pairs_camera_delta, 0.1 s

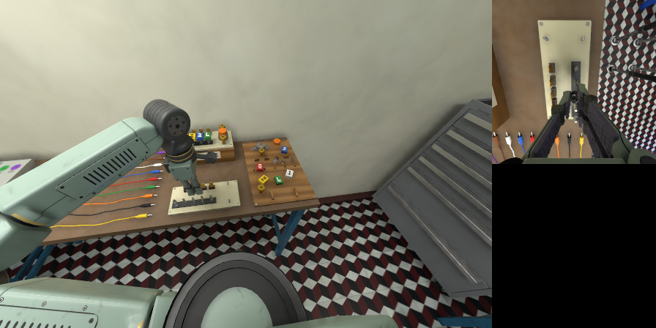R -161 76 518, 0 68 73, 14 73 -67, 10. Base. Head -7 47. Camera 516, 0 -68 -73

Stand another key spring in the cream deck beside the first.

position x=-39 y=+7 z=-4 rotation rx=-0.2 ry=-0.3 rz=+0.3 grip=-3 | base forward=+0 left=+0 turn_left=+0.0 | head pan=+0.0 tilt=-0.1
